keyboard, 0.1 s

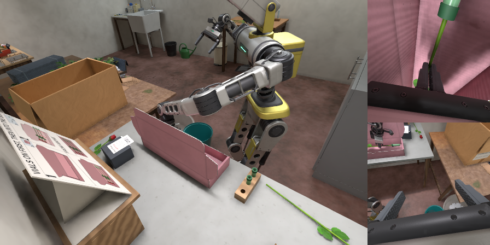R 80 406 1255, -68 63 -37, -64 -28 71, 110. L -123 695 667, 10 90 -43, 64 27 72, 5. Base. Camera 1535, -7 62 78, 99 11 0

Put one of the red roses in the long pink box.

L> a1 f2 s1 x5
